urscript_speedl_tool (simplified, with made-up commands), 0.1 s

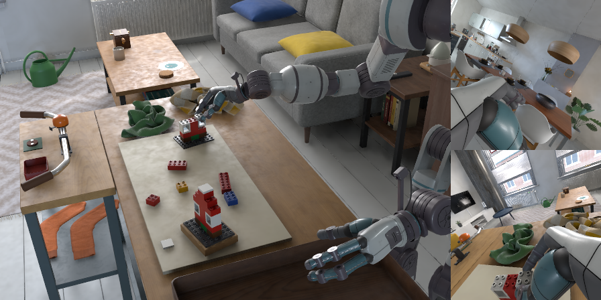R -129 924 1787, -71 62 -33, -40 4 92, 14, tips 22 33 153, 23 79 155, 9 56 79. L 161 743 824, -90 39 19, 29 22 93, 119, tips 21 14 152, 30 -130 154, 6 -130 154. Base. Camera 1030, -2 52 86, 100 4 0

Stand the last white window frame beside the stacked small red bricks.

right: speedl(in_tool([-0.003, 0.002, 0.009, 0.00, 0.00, 0.00]), a=5)
right: rq_move(255)
right: set_thumb([0.000, 0.000, 0.000])
right: set_index([0.000, 0.000, 0.000])
right: set_middle([0.000, 0.000, 0.000])
left: speedl(in_tool([0.000, 0.000, 0.000, 0.00, 0.00, 0.00]), a=5)
left: rq_move(0)
left: set_thumb([0.000, 0.000, 0.000])
left: set_index([0.000, 0.000, 0.000])
left: set_middle([0.000, 0.000, 0.000])
set_base([0.000, 0.000, 0.00])
